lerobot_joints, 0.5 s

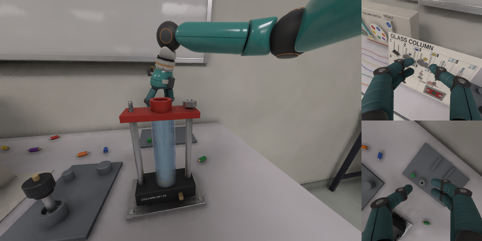R joints 70 66 -51 91 75 -79 119, 576 -304 927, 28 5 -96, 17 -99 0, 38, tips 0 -28 145, 12 27 147, -12 27 147. L joints 91 91 -74 119 53 -44 152, 588 285 1102, 83 -15 -53, -18 -98 0, 31, tips 0 25 145, 12 -24 147, -12 -23 146. Torso joints 468. Base. Head -42 21. Camera 177 -62 1057, 70 -62 -36, -67 -75 0
{"right_j1.pos": 70.0, "right_j2.pos": 66.3, "right_j3.pos": -50.9, "right_j4.pos": 91.1, "right_j5.pos": 75.2, "right_j6.pos": -78.9, "right_j7.pos": 118.9, "right_grip.pos": 30, "right_thumb_x.pos": 0.0, "right_thumb_y.pos": -27.7, "right_thumb_z.pos": 145.4, "right_index_x.pos": 11.5, "right_index_y.pos": 27.0, "right_index_z.pos": 147.0, "right_middle_x.pos": -11.5, "right_middle_y.pos": 26.8, "right_middle_z.pos": 147.0, "left_j1.pos": 90.8, "left_j2.pos": 91.3, "left_j3.pos": -73.6, "left_j4.pos": 119.5, "left_j5.pos": 53.1, "left_j6.pos": -44.5, "left_j7.pos": 151.7, "left_grip.pos": 25, "left_thumb_x.pos": 0.0, "left_thumb_y.pos": 24.7, "left_thumb_z.pos": 145.5, "left_index_x.pos": 11.5, "left_index_y.pos": -23.7, "left_index_z.pos": 146.9, "left_middle_x.pos": -11.5, "left_middle_y.pos": -23.5, "left_middle_z.pos": 146.1, "t1.pos": 468.3, "forward.pos": 0.0, "left.pos": 0.0, "turn_left.pos": 0.0, "pan.pos": -41.7, "tilt.pos": 20.9}

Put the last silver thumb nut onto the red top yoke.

{"right_j1.pos": 72.2, "right_j2.pos": 55.2, "right_j3.pos": -56.2, "right_j4.pos": 71.8, "right_j5.pos": 78.0, "right_j6.pos": -87.2, "right_j7.pos": 109.9, "right_grip.pos": 30, "right_thumb_x.pos": 0.0, "right_thumb_y.pos": -27.8, "right_thumb_z.pos": 145.6, "right_index_x.pos": 11.5, "right_index_y.pos": 26.9, "right_index_z.pos": 147.1, "right_middle_x.pos": -11.5, "right_middle_y.pos": 26.7, "right_middle_z.pos": 147.1, "left_j1.pos": 90.8, "left_j2.pos": 91.4, "left_j3.pos": -73.6, "left_j4.pos": 119.5, "left_j5.pos": 53.1, "left_j6.pos": -44.4, "left_j7.pos": 151.7, "left_grip.pos": 25, "left_thumb_x.pos": 0.0, "left_thumb_y.pos": 24.5, "left_thumb_z.pos": 145.5, "left_index_x.pos": 11.5, "left_index_y.pos": -24.2, "left_index_z.pos": 146.9, "left_middle_x.pos": -11.5, "left_middle_y.pos": -23.6, "left_middle_z.pos": 146.0, "t1.pos": 468.3, "forward.pos": 0.0, "left.pos": 0.0, "turn_left.pos": 0.0, "pan.pos": -41.6, "tilt.pos": 20.9}
